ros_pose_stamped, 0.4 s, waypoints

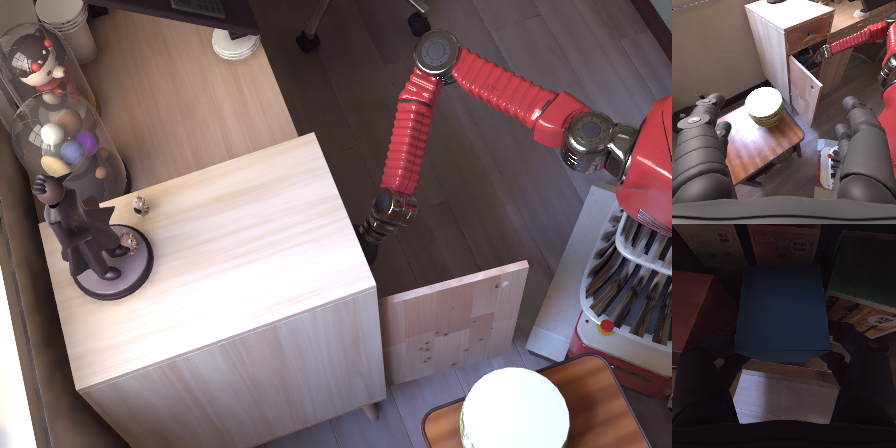R 487 -663 569, 58 -42 -70, -58 -81 0, 76, tips 18 -46 147, 18 46 146, -18 47 147, -18 -46 146. L 442 94 1031, 24 -85 -48, -97 -21 -12, 126, tips 18 74 147, 18 -74 147, -18 -74 147, -18 74 147. Camera 1232 -125 2511, -39 -26 -88, -43 90 -7
right_pose: {position: {x: 0.4873, y: -0.6627, z: 0.5687}, orientation: {x: 0.877, y: -0.281, z: 0.370, w: 0.121}}
right_gripper: {position: 0.0763}
right_thumb: {thumb_x: 0.0184, thumb_y: -0.0464, thumb_z: 0.1466}
right_index: {index_x: 0.0184, index_y: 0.0460, index_z: 0.1462}
right_middle: {middle_x: -0.0184, middle_y: 0.0467, middle_z: 0.1467}
right_ring: {ring_x: -0.0184, ring_y: -0.0464, ring_z: 0.1464}
left_pose: {position: {x: 0.4420, y: 0.0939, z: 1.0305}, orientation: {x: 0.649, y: -0.563, z: 0.427, w: 0.281}}
left_gripper: {position: 0.1261}
left_thumb: {thumb_x: 0.0184, thumb_y: 0.0740, thumb_z: 0.1466}
left_index: {index_x: 0.0184, index_y: -0.0741, index_z: 0.1465}
left_middle: {middle_x: -0.0184, middle_y: -0.0741, middle_z: 0.1465}
left_ring: {ring_x: -0.0184, ring_y: 0.0741, ring_z: 0.1465}

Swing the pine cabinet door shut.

right_pose: {position: {x: 0.4236, y: -0.6159, z: 0.5788}, orientation: {x: 0.888, y: -0.285, z: 0.343, w: 0.111}}
right_gripper: {position: 0.0767}
right_thumb: {thumb_x: 0.0184, thumb_y: -0.0466, thumb_z: 0.1466}
right_index: {index_x: 0.0184, index_y: 0.0464, index_z: 0.1462}
right_middle: {middle_x: -0.0184, middle_y: 0.0463, middle_z: 0.1467}
right_ring: {ring_x: -0.0184, ring_y: -0.0468, ring_z: 0.1464}
left_pose: {position: {x: 0.4419, y: 0.0939, z: 1.0306}, orientation: {x: 0.649, y: -0.563, z: 0.427, w: 0.281}}
